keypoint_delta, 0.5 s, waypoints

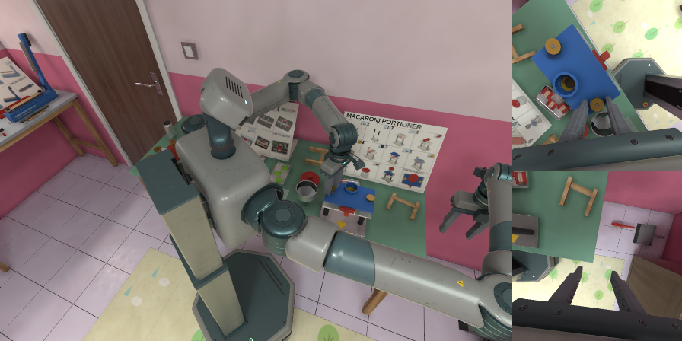R 596 790 432, 0 100 0, 93 0 -36, 63. L 239 793 638, 0 100 0, -74 0 -67, 39. Base. Camera 987, -5 73 69, 100 7 0

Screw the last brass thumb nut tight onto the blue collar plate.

R500500500 L500500500571500487430500513 B500500500
